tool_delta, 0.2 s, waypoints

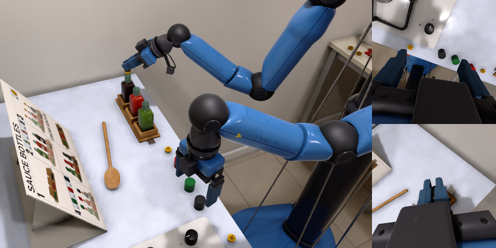R -146 702 1015, -76 64 11, 14 0 99, 8. L 78 652 482, 0 100 0, -65 0 76, 94. Base. Camera 876, 6 69 72, 100 -8 0

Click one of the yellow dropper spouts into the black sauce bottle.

R496500504500500500492 L500500500
